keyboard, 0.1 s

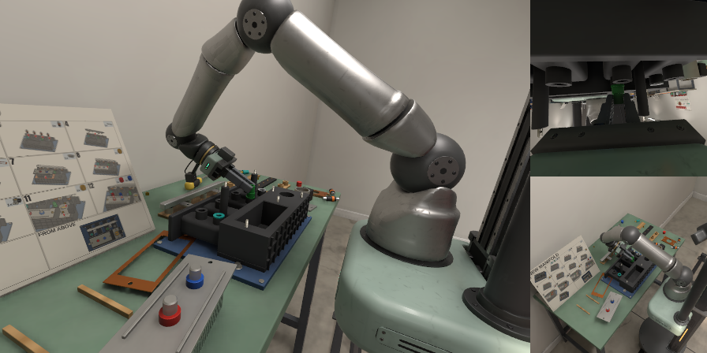R -20 204 652, 86 48 -17, 20 -1 98, 17. Base. Camera 311, 3 26 97, 99 -12 0

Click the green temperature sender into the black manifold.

> x17
